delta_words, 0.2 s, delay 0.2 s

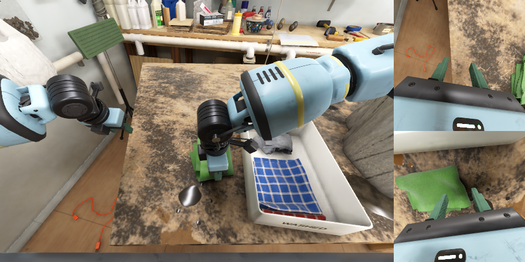R 61 416 234, 13 99 7, 4 6 -100, 56. L -263 373 356, 4 91 41, 100 0 -8, 50. Base. Head 0 47. Camera 484, 0 73 68, 100 0 0

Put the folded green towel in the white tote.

R up 28 away 12 tipnear 1 ccw 12 tipleft 1 close 1 L right 0 E500501
